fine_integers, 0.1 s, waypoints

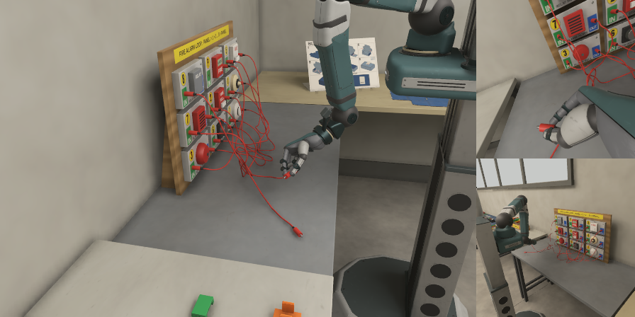R 372 340 936, 4 86 -50, 93 -22 -29, 1, tips 16 37 125, 16 59 125, 7 45 64. Base. Camera 155 1236 1442, 34 -83 -45, -93 -36 -4
37181,34046,93623,-18268,-12136,-7485,63,1581,3653,12464,1565,5935,12538,686,4496,6366,0,0,0

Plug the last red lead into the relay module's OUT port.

42741,28825,99347,-19789,-7783,-7525,0,1692,5127,11976,1796,4554,12053,684,4494,6350,10,0,-2
